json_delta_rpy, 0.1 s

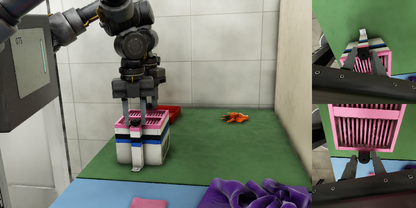R 406 -13 143, 0 0 -100, 99 10 0, 34. L 437 158 143, 0 0 -100, 84 -55 0, 34. Base. Camera 500 -850 419, -4 96 -27, 100 3 -5

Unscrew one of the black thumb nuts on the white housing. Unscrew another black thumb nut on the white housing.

{"right": {"position": {"x": -0.1, "y": -0.3, "z": -0.1}, "rotation": {"roll": -0.4, "pitch": 0.1, "yaw": -13.0}}, "left": {"position": {"x": -0.2, "y": 0.7, "z": -0.5}, "rotation": {"roll": 0.0, "pitch": 0.0, "yaw": -12.8}}}
